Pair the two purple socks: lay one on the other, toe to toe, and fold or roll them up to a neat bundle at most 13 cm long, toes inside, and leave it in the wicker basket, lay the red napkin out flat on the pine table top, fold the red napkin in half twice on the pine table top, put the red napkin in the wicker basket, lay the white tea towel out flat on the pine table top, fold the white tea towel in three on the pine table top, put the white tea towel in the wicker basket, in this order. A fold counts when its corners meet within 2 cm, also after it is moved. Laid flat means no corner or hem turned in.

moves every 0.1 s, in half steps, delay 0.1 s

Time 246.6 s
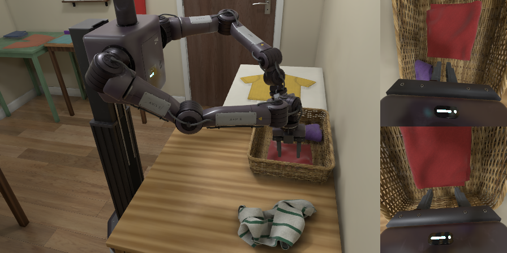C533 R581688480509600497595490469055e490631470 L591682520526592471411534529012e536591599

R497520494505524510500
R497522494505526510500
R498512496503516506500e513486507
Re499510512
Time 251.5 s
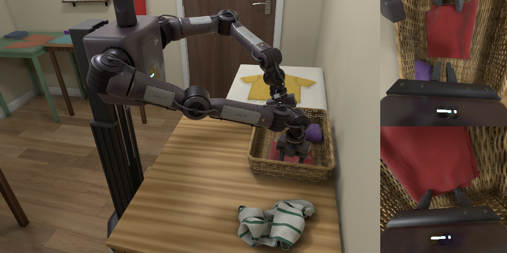C533 R583702478498600502582502444058e496622476 L591682520526592471411534529012e536591599

R484502500500500500508
R484502500
R484502500500500502504
R484502502
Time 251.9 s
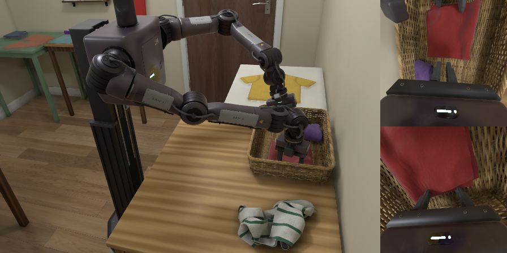C533 R582702478499600501583502444066e494626476 L591682520526592471411534529012e536591599

R486502501500500500504
R486502501
R486502501500500500504
R486502501
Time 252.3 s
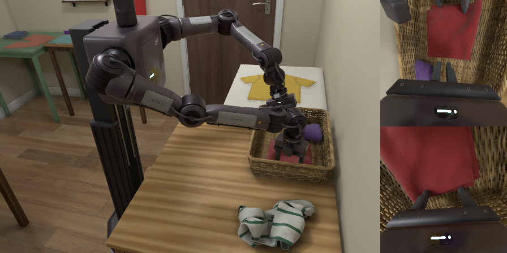C533 R581702479499600501583502444074e493629476 L591682520526592471411534529012e536591599

R488502499
hold
R490502499
hold
